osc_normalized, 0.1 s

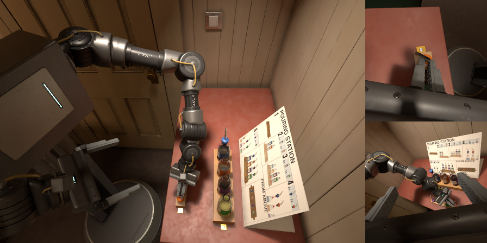R 445 6 514, 37 84 -40, 81 -50 -31, 110. L 479 133 72, 5 -58 -81, -100 -9 0, 7. Base. Camera 709 -110 944, -37 52 -77, 87 49 -8

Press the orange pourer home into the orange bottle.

[0.000, 0.000, 0.000, 0.000, 0.000, 0.000, -1.00, 0.008, 0.012, 0.067, 0.001, -0.001, 0.036, 1.00, 0.000, 0.000, 0.000]
